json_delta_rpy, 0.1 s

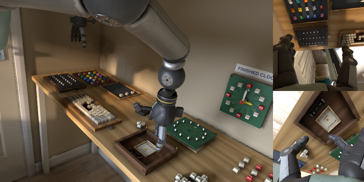R 508 -414 910, 5 8 -100, 53 84 9, 52, tips 0 -35 145, 23 103 129, 0 34 146, -23 101 131. L 477 320 1082, 0 0 -100, 0 -100 0, 126, tips 0 76 145, 23 -74 147, 0 -74 147, -23 -74 147. Base. Camera 103 -835 1317, 53 76 -39, 84 -53 12

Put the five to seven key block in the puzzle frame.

{"right": {"position": {"x": 11.8, "y": -22.1, "z": -0.9}, "rotation": {"roll": 0.2, "pitch": -0.2, "yaw": -5.8}, "grip": 0.42}}
